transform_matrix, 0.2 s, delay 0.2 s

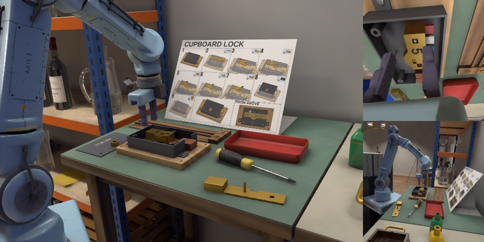R 426 168 91, 0 0 -100, 80 60 0, 39. Base. Camera 124 -684 375, 40 86 -32, 90 -44 -7
matrix: -0.598 0.801 0.003 0.426 0.801 0.598 -0.001 0.168 -0.003 0.002 -1.000 0.091; gripper: 0.039
base: 0.000 0.000 0.000

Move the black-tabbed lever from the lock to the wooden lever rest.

matrix: -0.481 0.877 0.002 0.436 0.877 0.481 -0.001 0.161 -0.002 0.001 -1.000 0.092
